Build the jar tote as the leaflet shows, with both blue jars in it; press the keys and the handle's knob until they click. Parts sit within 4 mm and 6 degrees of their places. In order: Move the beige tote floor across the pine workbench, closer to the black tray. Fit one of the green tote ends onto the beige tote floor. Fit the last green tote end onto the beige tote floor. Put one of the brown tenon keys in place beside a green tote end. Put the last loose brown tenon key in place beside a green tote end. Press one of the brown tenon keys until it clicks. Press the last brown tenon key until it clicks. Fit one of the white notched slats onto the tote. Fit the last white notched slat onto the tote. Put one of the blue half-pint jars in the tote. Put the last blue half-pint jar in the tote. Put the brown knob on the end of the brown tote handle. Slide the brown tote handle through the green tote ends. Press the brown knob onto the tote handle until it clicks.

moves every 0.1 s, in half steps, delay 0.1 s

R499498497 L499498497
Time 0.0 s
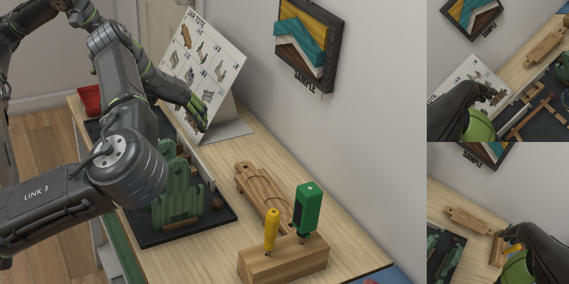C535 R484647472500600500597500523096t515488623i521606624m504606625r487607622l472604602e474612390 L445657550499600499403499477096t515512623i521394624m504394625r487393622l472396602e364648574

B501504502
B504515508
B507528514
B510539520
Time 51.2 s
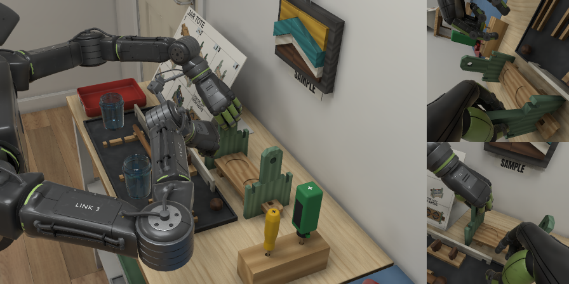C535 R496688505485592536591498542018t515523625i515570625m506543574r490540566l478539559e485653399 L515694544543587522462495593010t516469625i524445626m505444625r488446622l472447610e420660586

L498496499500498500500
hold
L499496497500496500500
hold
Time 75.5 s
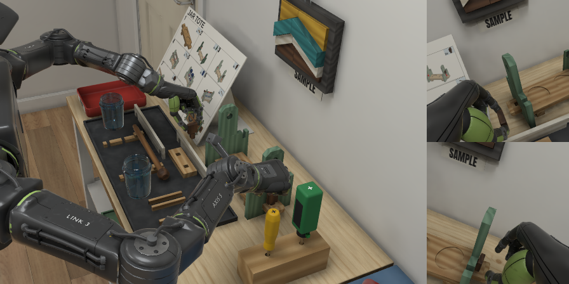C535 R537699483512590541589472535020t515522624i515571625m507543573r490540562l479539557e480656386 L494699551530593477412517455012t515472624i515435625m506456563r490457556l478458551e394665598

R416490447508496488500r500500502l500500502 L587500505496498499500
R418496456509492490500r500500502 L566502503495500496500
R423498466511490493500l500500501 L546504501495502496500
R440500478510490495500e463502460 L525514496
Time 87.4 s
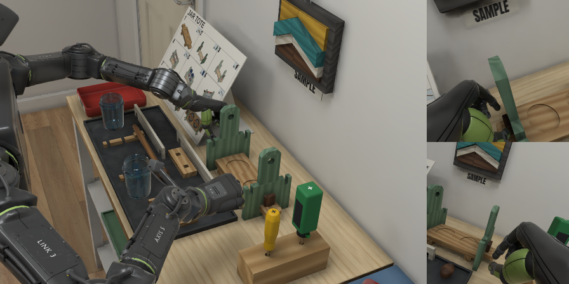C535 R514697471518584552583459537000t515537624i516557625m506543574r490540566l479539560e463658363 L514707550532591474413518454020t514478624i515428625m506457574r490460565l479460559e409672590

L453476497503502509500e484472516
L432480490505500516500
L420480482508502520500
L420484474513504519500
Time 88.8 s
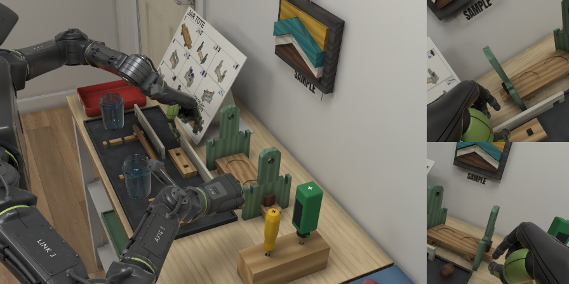C535 R514697471518584552583459537000t515537624i516557625m506543574r490540566l479539560e463658363 L488701544511599488409505460021t514478624i515428626m506457574r490460566l479461560e406663594

Lt501527499i504476499m497459547
Lt501525497i506480497m500446537
Li506487497m502455515
Li505493498m502475501
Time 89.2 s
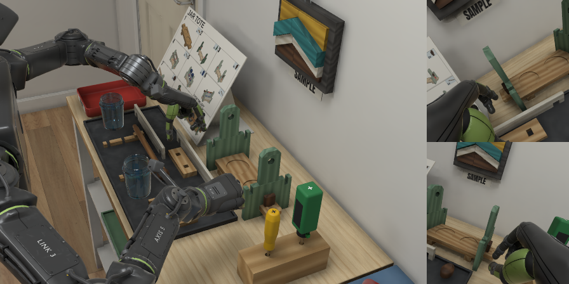C535 R514697471518584552583459537000t515537624i516557625m506543574r490540566l479539560e463658363 L488701544511599488409505460080t515505625i519401626m504419624r490460566l479461560e406663594

Lm501489499
hold
hold
hold
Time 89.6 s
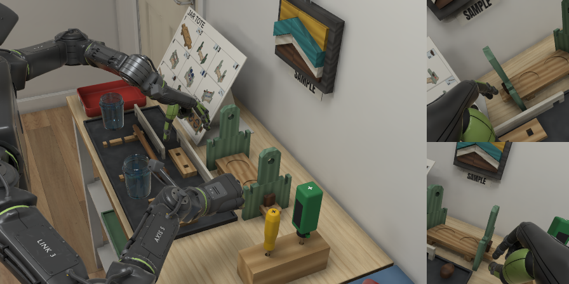C535 R514697471518584552583459537000t515537624i516557625m506543574r490540566l479539560e463658363 L488701544511599488409505460096t515512623i524394624m506394625r490460566l479461560e406663594

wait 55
L497500501t500494501i500504501m500504500
L499500504500498500500t500484501i500517501m500512500
L502502507t500485501i500516501m500512500
L503502509499496502500t500488500i500513500m500512500
L503504509t500487500i500513500m500512500
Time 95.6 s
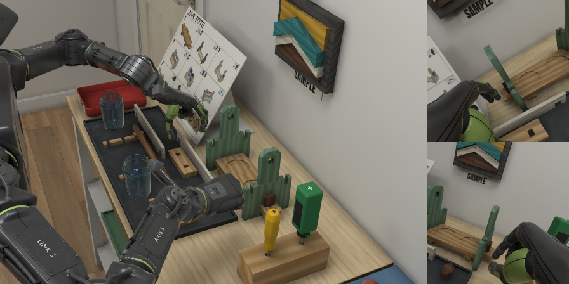C535 R514697471518584552583459537000t515537624i516557625m506543574r490540566l479539560e463658363 L489701545511599488409505459074t515496624i524410625m506406625r490460566l479461560e405664594

L504506508499498502500t500486500i500513500m500512500
L505508504t500487500i500512500m500512500
L508510501t500490500i500512500m500512500
L509508499503502499500t500491500i500505500m500512500
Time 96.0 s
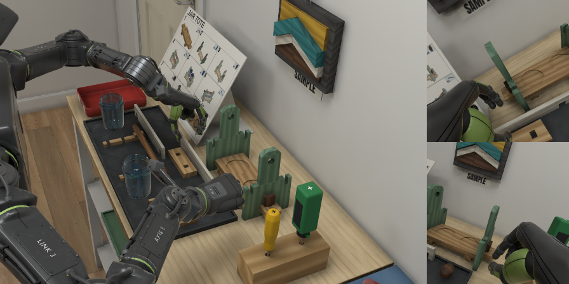C535 R514697471518584552583459537000t515537624i516557625m506543574r490540566l479539560e463658363 L490703546510599487410503457042t515481625i524426625m506421625r490460566l479461560e406664594

L507508498503504499500t500498500i500505500m500510500
L506506500501504498500t500497500i500503500m500505500
L504506499i500502500m500501500
L503504499501502498500t500491498i499504499m500503499r500499499l500500499
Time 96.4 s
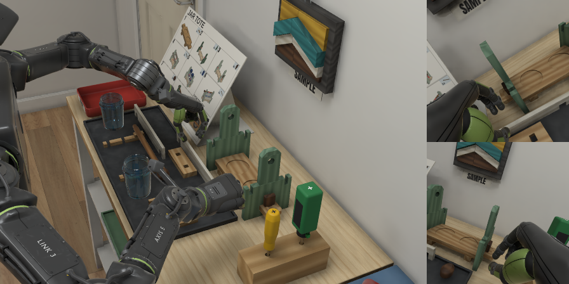C535 R514697471518584552583459537000t515537624i516557625m506543574r490540566l479539560e463658363 L492705546510599488409505459028t515475625i524433625m506432625r490460566l479461560e407665593

L500506500t500497499i500502499m500502499r500499500l500499500e499494502
L498508499t500493498i500504499m500505498r500500498l500500499e500498500
L498510499t500500501i500499500m501500500r500500501l500500501
L498510499t500496499i500501500m500501500r500500499l500500499
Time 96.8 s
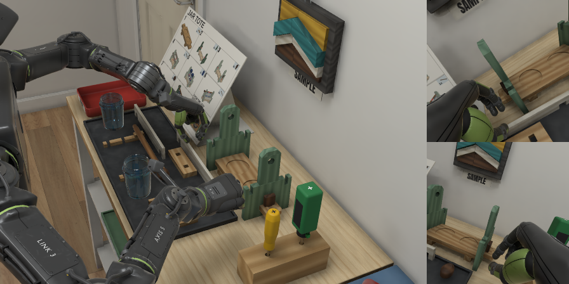C535 R514697471518584552583459537000t515537624i516557625m506543574r490540566l479539560e463658363 L492707546511599488408505460017t515468623i524436624m506436624r490460565l479461559e407665593

L497510501t500505501i500497501m500498501r500500501l500500501
L497508501i500498501
L497508501
L498506499
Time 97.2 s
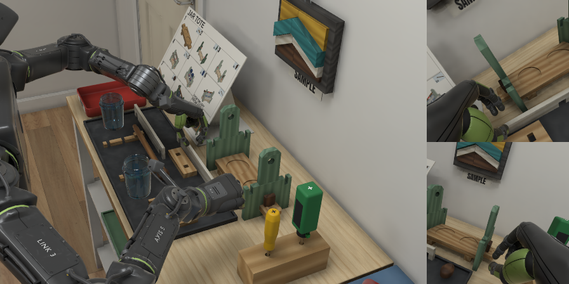C535 R514697471518584552583459537000t515537624i516557625m506543574r490540566l479539560e463658363 L492709546511599488408505460023t515472624i523434625m506434625r490460566l479461560e407666593

L498504499
hold
hold
hold
L498510499
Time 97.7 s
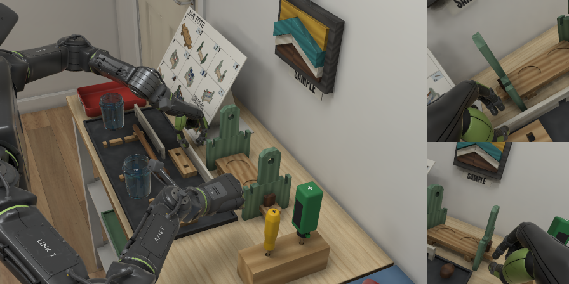C535 R514697471518584552583459537000t515537624i516557625m506543574r490540566l479539560e463658363 L492711546511599488408505460024t515473624i523434625m506434625r490460566l479461560e406667593

L498522499
L498528499
L497526501
L497526501
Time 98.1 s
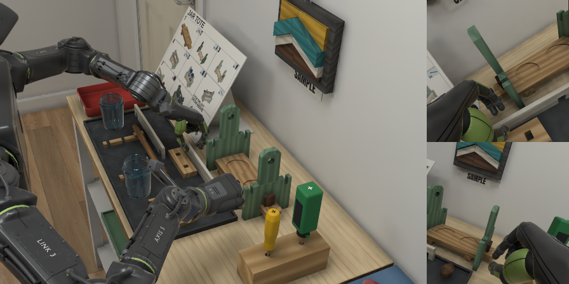C535 R514697471518584552583459537000t515537624i516557625m506543574r490540566l479539560e463658363 L492715546511599488408505460024t515473624i523434625m506434625r490460566l479461560e406669593

L498520499
L498510499
hold
hold
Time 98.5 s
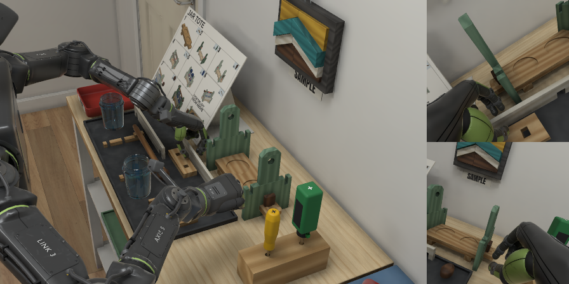C535 R514697471518584552583459537000t515537624i516557625m506543574r490540566l479539560e463658363 L492719546511599488408505460024t515473624i523434625m506434625r490460566l479461560e406671592

L498498499
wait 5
Lt500495500i500505500m500504500
hold
Li500505500m500504500
Lt500496500i500505500m500504500
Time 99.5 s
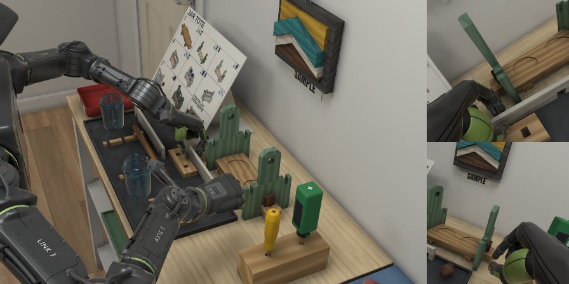C535 R514697471518584552583459537000t515537624i516557625m506543574r490540566l479539560e463658363 L492719546511599488408505460017t515469624i524437625m506437625r490460566l479461560e406671592

L498498499i500505500m500504500
Lt500497500i500506500m500504500
Lt500496500i500506500m500504500
Li500506499m500504500
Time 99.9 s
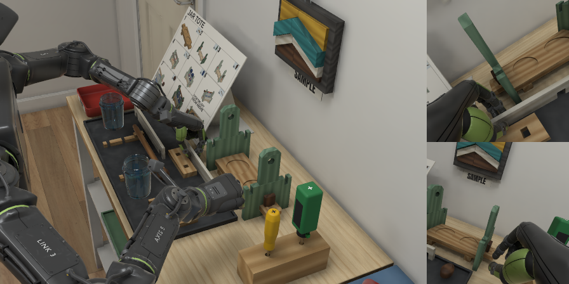C535 R514697471518584552583459537000t515537624i516557625m506543574r490540566l479539560e463658363 L492719546511599488408505460008t516466624i524443626m506442625r490460566l479461560e406671592

Lt499501500i500501499m500504500
Lm500505500
Lt500495498i499503499m500500499
Lt501486496i499507498m500503498r500500498l500500498
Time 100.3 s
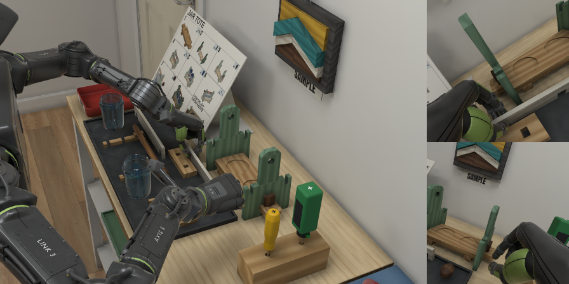C535 R514697471518584552583459537000t515537624i516557625m506543574r490540566l479539560e463658363 L492719546511599488408505460006t515467625i524445625m506446626r490460566l479461560e406671592

Lt502479493i498510497m499506496r500500497l501500497
L498488499t502479493i497511496m499509496
L499470497r500500497l501499497
L499452497i497512495r500500497
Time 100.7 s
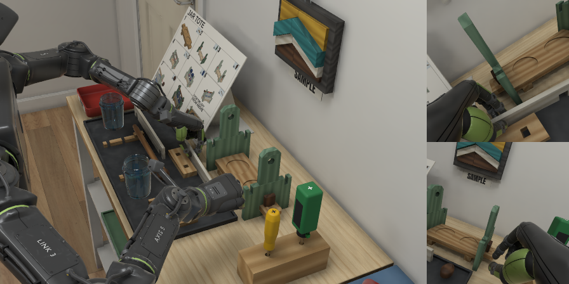C535 R514697471518584552583459537000t515537624i516557625m506543574r490540566l479539560e463658363 L492719545511599488408505460003t515464624i524446626m506445625r490460563l479461557e406671592

L499440497l500500498e509468505
L499422497r500500497l500500498
L501404496
L505392491499500502500m500509495r500499497l500499498
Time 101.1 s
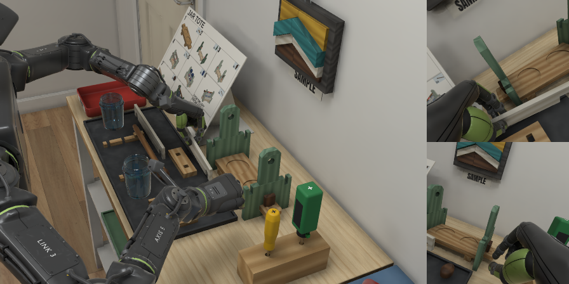C535 R514697471518584552583459537000t515537624i516557625m506543574r490540566l479539560e463658363 L493706545511599488409505460003t515464624i524447626m506446625r491460560l479460554e407665593

L511390487499498504500
L521394482499496504500e547444478
L535400476499496504500t503480492r499499499l500499499
L553410473499496504500
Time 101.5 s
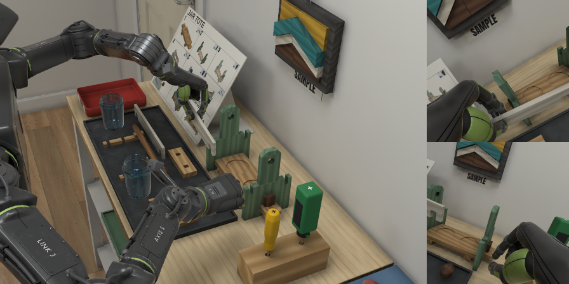C535 R514697471518584552583459537000t515537624i516557625m506543574r490540566l479539560e463658363 L496684542509599488409503458003t515464624i524447626m507446625r491459557l479459552e414655591

L573428476498496506500
L590450483498496506500r500499499l500500499
L601470489499498504500
L606488493499500502500
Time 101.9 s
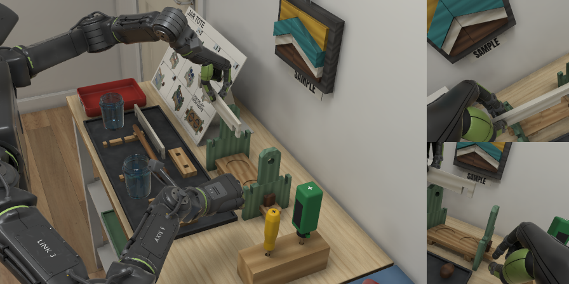C535 R514697471518584552583459537000t515537624i516557625m506543574r490540566l479539560e463658363 L511668537505599487410498456003t515464624i524447626m507446625r490458556l478458551e429646579

L606504493
L591522486498502499500
L570540473498504499500
L544560468500504500500t504481493r500499500e525516449
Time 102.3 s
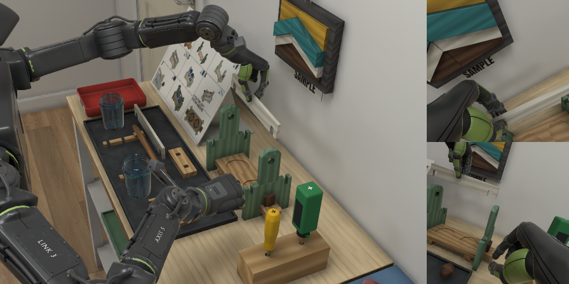C535 R514697471518584552583459537000t515537624i516557625m506543574r490540566l479539560e463658363 L533669535502599485410495457003t515464624i524447626m507446625r490458556l478458551e442643562

L520578473500502500500
L505580485
L497568495498500499500
L497550501
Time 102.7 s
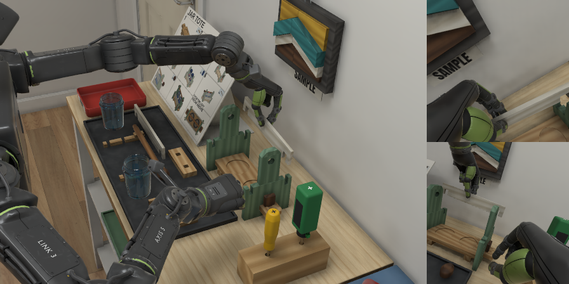C535 R514697470518584552583459537000t515537624i516557625m506543574r490540566l479539560e463657363 L539684528500599484409494459003t516464624i524447626m507446625r490457556l478458551e446649555

L497540501
L497526501500500500500
L497510501
hold
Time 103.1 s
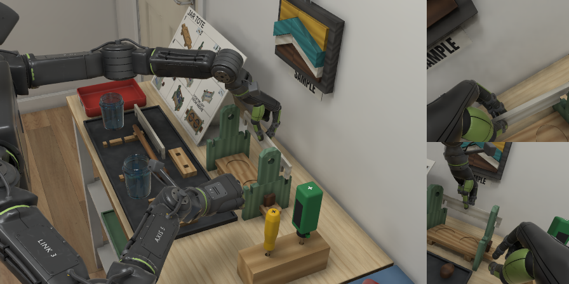C535 R514697471518584552583459537000t515537624i516557625m506543574r490540566l479539560e463657363 L539693528500599484409494459003t516464624i524447626m507446625r490457556l478458551e445654555

R497498501
hold
hold
hold
L495498503
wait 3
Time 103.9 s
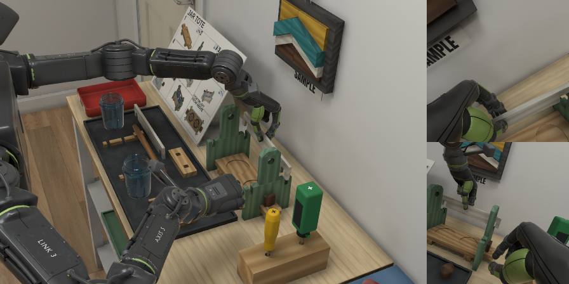C535 R514697470518584552583459537000t515537624i516557625m506543574r490540566l479539560e463657363 L539694529500599484409494459003t516464624i524447626m507446625r490457556l478458551e445654556

L496498501501498498500
L496498501502498494500
L495500503502498494500
L493500502500496494500t504481493i496512495
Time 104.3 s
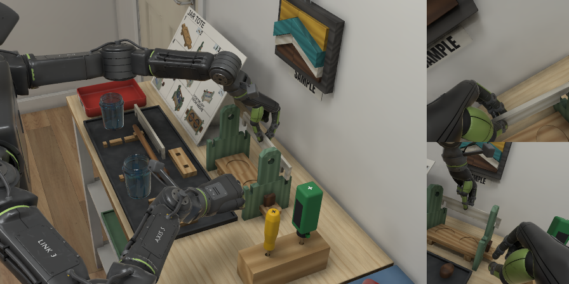C535 R514697470518584552583459537000t515537624i516557625m506543574r490540566l479539560e463657363 L539694529503599485409496458003t516464624i524447626m507446625r490457556l478458551e445655556

L494500500500496494500
L496500501502496494500
L496500501502496494500
L496502501500498494500
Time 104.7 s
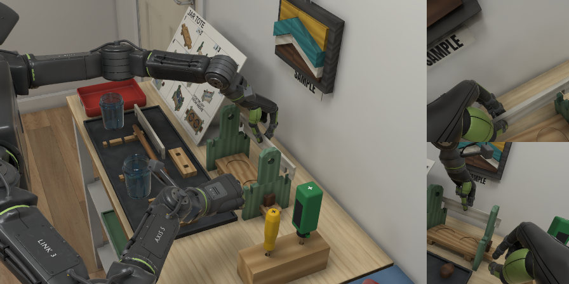C535 R514697471518584552583459537000t515537624i516557625m506543574r490540566l479539560e463657363 L539694529507599486411500455003t516464624i522446626m507446625r490457556l478458551e444656558

L496510501499498496500
L495518503
L497522503i498513494m499507496
L497518501
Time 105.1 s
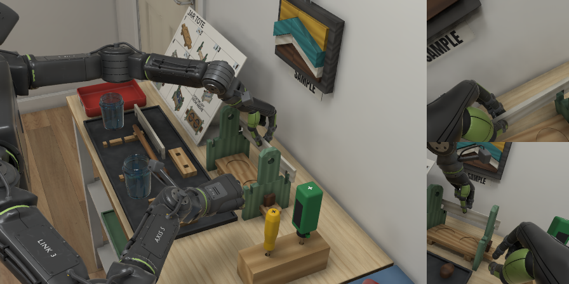C535 R514697471518584552583459537000t515537624i516557625m506543574r490540566l479539560e463657363 L538697529510598486411503454003t516464624i522446626m507446624r490457556l478458551e443658560

L497514501
hold
hold
Lt501481493i499513495m499506498
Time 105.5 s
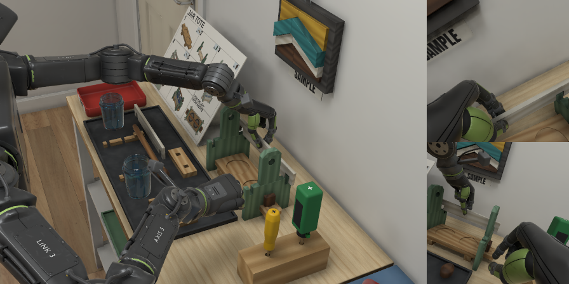C535 R514697470518584552583459537000t515537624i516557625m506543574r490540566l479539560e463657363 L538698528511598486411503454002t517464624i522447625m507447624r490457556l478458551e443659559

Lt501477491i498514494m499508497
L496502505502500501500t502471487i497517492m499510495
L496494505m499511494
L496488505t502471487i498518491
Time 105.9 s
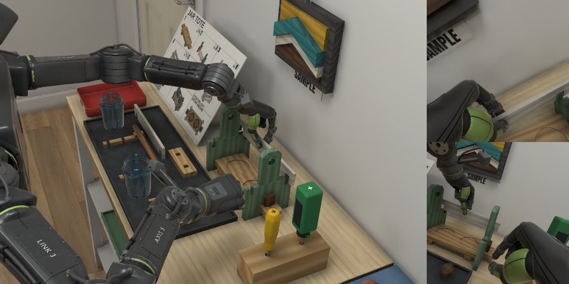C535 R514697470518584552583459537000t515537624i516557625m506543574r490540566l479539560e463658363 L538698528510599486411503454002t517464624i520446625m506447624r490457556l478458551e443659559

L497480503i500519491
L496474501e502480501
L496476499i496516492e503482499
L496484501
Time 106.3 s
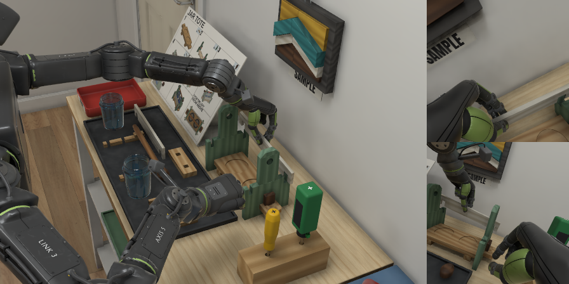C535 R514697471518584552583459537000t515537624i516557625m506543574r490540566l479539560e463658363 L538695529510599487411503454002t517464624i524448625m506447624r490457556l478458551e443657560

hold
L497494501
Lt501470486i495515493
hold
hold
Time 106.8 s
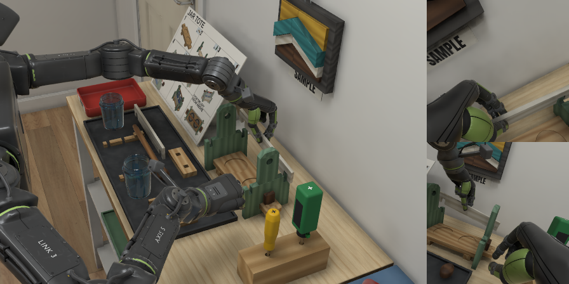C535 R514697471518584552583459537000t515537624i516557625m506543574r490540566l479539560e463658363 L538694529510599487411503454002t516464624i523447625m506447624r490457556l478458551e443656560

Li499518492
hold
L497496501498500499500
L497500503i496515493
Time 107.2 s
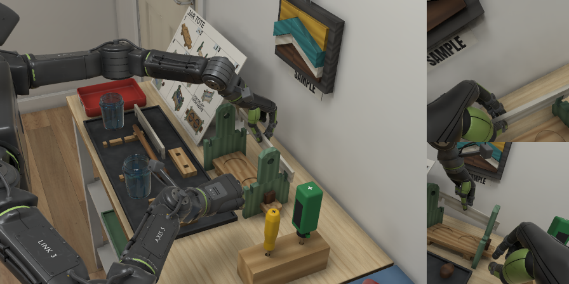C535 R514697471518584552583459537000t515537624i516557625m506543574r490540566l479539560e463658363 L538694529510599487411503454002t516464624i524448625m506447624r490457556l478458551e443656560

L495502503496500501500
L494502504494500500500
L496502505494500500500
L496502505496500501500
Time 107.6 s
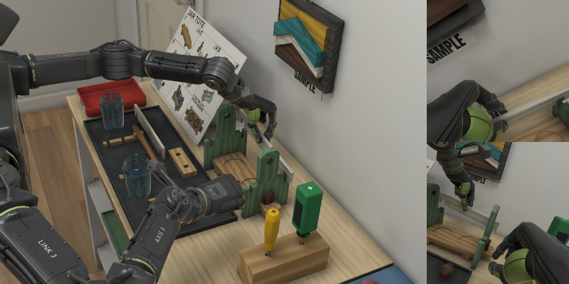C535 R514697470518584552583459537000t515537624i516557625m506543574r490540566l479539560e463658363 L538695529510598484411502454002t516464624i525448625m506447624r490457556l478458551e442657561

L495502503496500501500
L495504503496500501500
L497504503494500498500
L496504505494500498500m499510495
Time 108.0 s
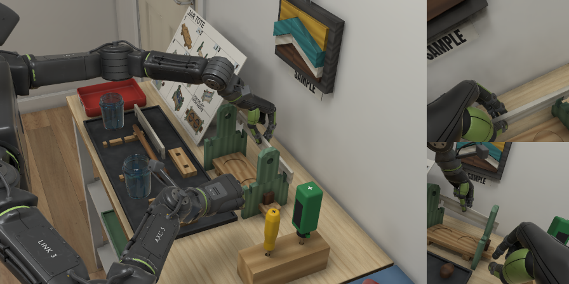C535 R514697471518584552583459537000t515537624i516557625m506543574r490540566l479539560e463658363 L538696529510598481411500454002t516464624i525448625m506447624r490457556l478458551e442658561

L496502505496500501500
L497500503
Li495515493m498512494
Lt504471487
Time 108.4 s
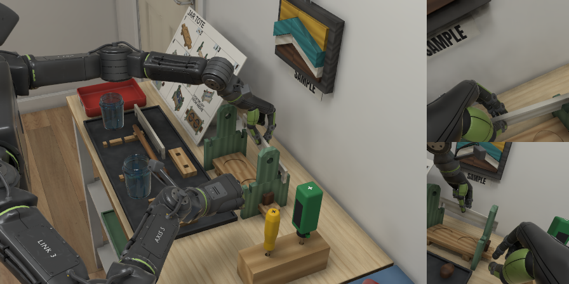C535 R514697471518584552583459537000t515537624i516557625m506543574r490540566l479539560e463658363 L538697530510597478412499453002t515464624i525448625m507446625r490457556l478458551e441659562

Li494514493
hold
hold
L497490501498500499500t507471487i496517492
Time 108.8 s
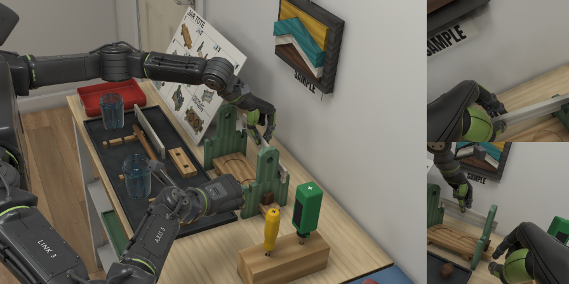C535 R514697470518584552583459537000t515537624i516557625m506543574r490540566l479539560e463658363 L538697530510597478412499453002t513464624i523448625m505445625r490457556l478458551e441659562

L497484501496500499500
L497482503
L495486503499500497500
hold
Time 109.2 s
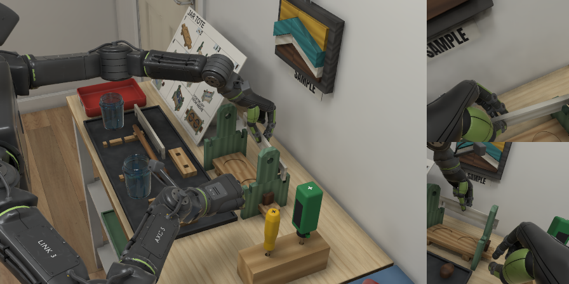C535 R514697471518584552583459537000t515537624i516557625m506543574r490540566l479539560e463658363 L538695530510597476412498453002t514464624i526449625m505445625r490457556l478458551e441658562

L498496499
hold
hold
hold
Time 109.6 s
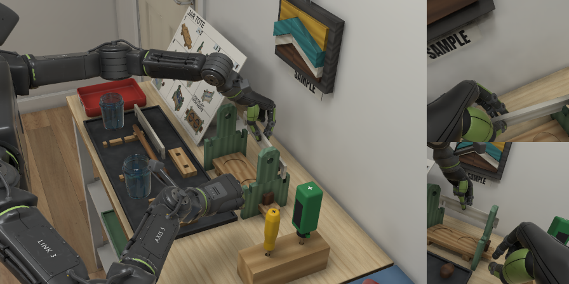C535 R514697471518584552583459537000t515537624i516557625m506543574r490540566l479539560e463658363 L538694530511596476412499453002t514464624i526449625m505445625r490457556l478458551e441658563

Lt507472488
Lt503486495i496507497m501506497
Lt499500500i500499500m500499500
Lt500501500
